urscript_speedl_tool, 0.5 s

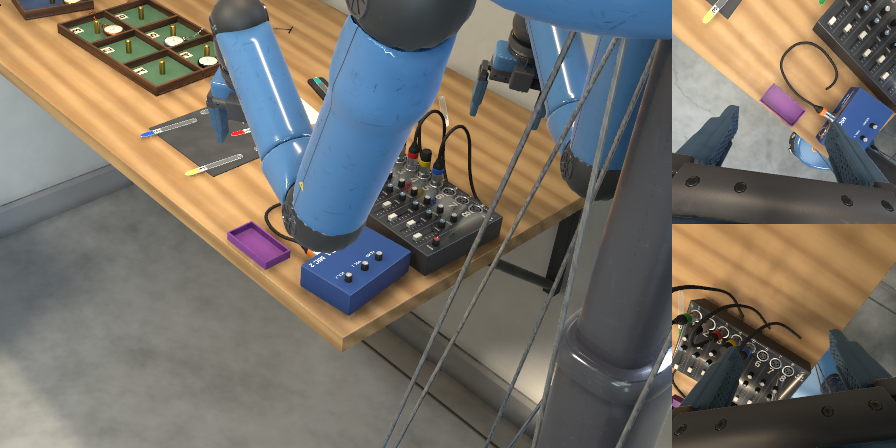R 338 815 1426, -10 99 13, 98 11 -13, 94. L -71 784 1253, 9 97 24, 95 -1 -30, 94. Base. Camera 993, 4 60 80, 100 -7 0

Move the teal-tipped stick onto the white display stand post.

speedl(in_tool([0.000, 0.000, 0.000, 0.00, 0.00, 0.00]), a=5) # right
rq_move(0) # right
speedl(in_tool([0.000, 0.000, 0.000, 0.00, 0.00, 0.00]), a=5) # left
rq_move(0) # left
set_base([-0.002, 0.217, -0.422])
